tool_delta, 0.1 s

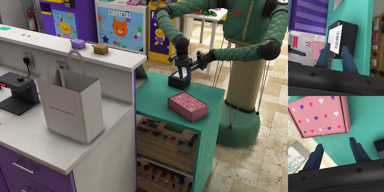R 250 820 1533, 16 97 -21, -59 26 77, 59. L 336 901 1830, -84 29 -46, 23 96 18, 26. Base. Camera 996, 0 53 85, 100 0 0

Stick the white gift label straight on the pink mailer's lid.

R500500500 L498507520517499501500 B500500500
